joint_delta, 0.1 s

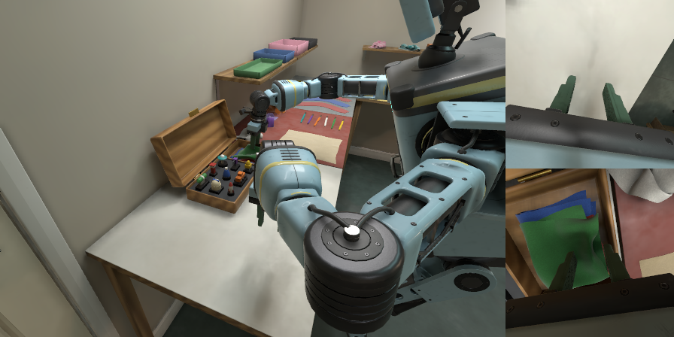R joints 104 27 -91 67 79 -79 42, 631 -214 844, 8 -4 -100, -2 -100 4, 42. L joints 107 65 -93 128 82 -85 -25, 389 280 894, 0 1 -100, -100 -3 0, 43. Torso joints 425. Base. Camera 267 738 1374, 30 -78 -55, -93 -38 3

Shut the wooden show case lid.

R508504505506503490500503
